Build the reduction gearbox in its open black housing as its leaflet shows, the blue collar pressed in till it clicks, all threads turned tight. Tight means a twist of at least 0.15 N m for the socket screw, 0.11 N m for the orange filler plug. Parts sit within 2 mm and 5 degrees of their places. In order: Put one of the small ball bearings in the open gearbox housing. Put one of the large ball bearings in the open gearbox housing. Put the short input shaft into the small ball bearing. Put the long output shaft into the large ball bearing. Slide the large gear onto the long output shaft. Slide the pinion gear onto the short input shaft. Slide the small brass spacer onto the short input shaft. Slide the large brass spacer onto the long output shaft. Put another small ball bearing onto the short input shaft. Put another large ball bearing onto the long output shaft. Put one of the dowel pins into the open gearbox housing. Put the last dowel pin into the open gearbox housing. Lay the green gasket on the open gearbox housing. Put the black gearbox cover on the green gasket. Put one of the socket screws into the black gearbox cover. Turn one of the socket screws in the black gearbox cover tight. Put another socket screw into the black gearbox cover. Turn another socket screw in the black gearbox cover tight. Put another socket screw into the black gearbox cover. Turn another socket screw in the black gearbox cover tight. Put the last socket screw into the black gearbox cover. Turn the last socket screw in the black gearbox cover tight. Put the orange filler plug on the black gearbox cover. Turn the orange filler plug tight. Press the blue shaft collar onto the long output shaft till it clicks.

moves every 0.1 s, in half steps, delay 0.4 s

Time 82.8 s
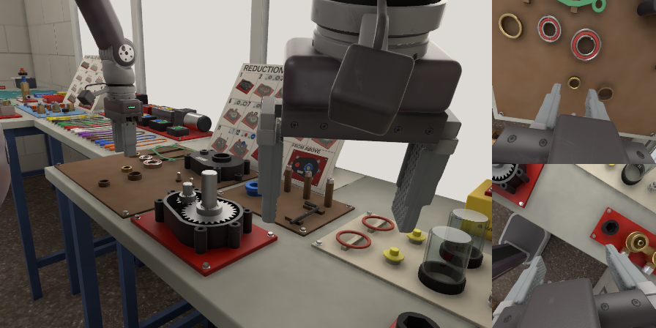C517 R522533316503595530600500490094e473426309 L432562455500600499569500428040e409445429

L497512500
hold
hold
L497498500500500500460
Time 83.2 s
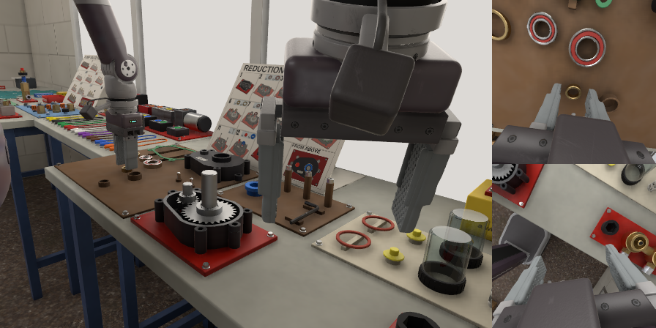C517 R522533316503595530600500490094e473426309 L432570455500600499569500428040e411451432

hold
hold
hold
hold
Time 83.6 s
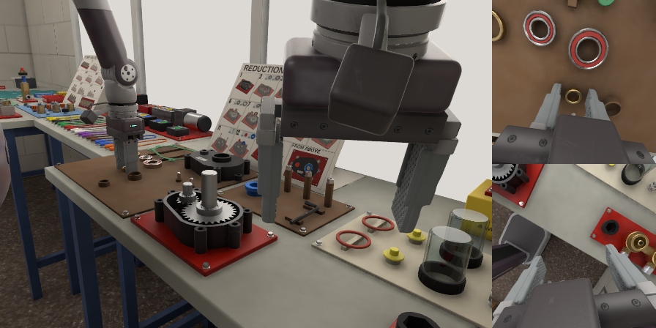C517 R522533316503595530600500490094e473426309 L432571455500600499569500428035e411451432

hold
L499488498
L500478497
L504470492
L510464483
L522464465
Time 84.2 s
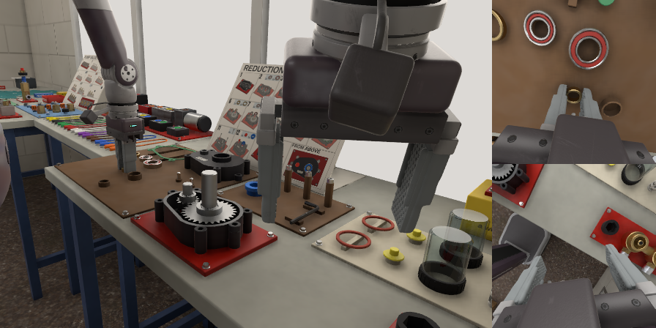C517 R522533316503595530600500490094e473426309 L432570455500600499569500428024e411451432

L535468448
L545472436
L553476426
L558476422499500498500
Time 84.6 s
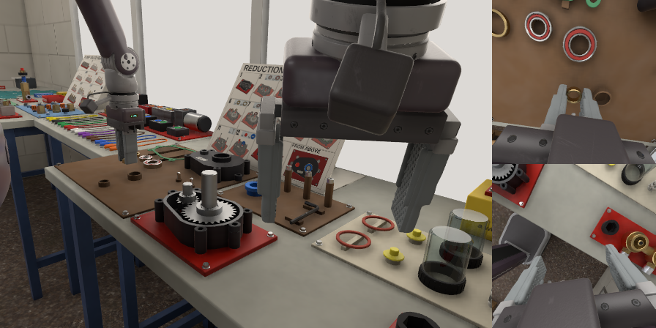C517 R522533316503595530600500490094e473426309 L435563451500600500569500428024e411445427

L556478421
L556476421
L558476419
L557476418
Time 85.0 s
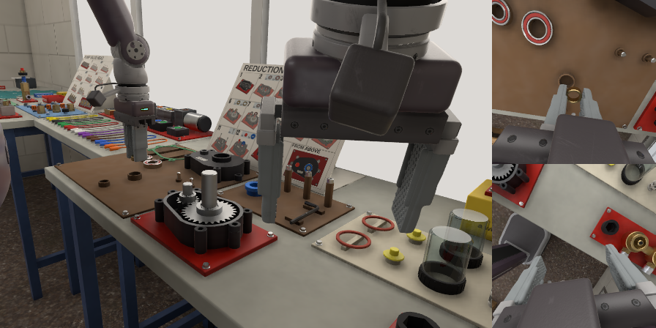C517 R522533316503595530600500490094e473426309 L447558436499600500569501428024e416441416

L556476421
L556478421
L556478421
L554478425
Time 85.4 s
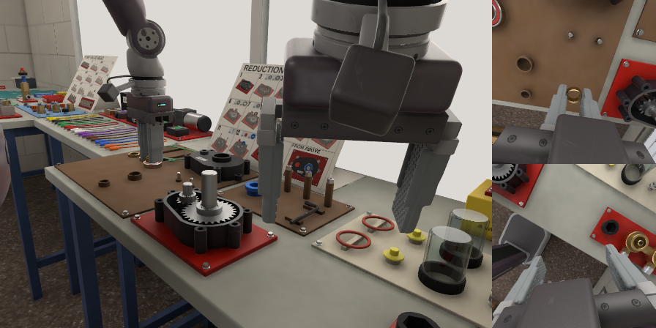C517 R522533316503595530600500490094e473426309 L460553418499600500569501428024e421439404

L549482431
L542498441
L532510455
L516520474
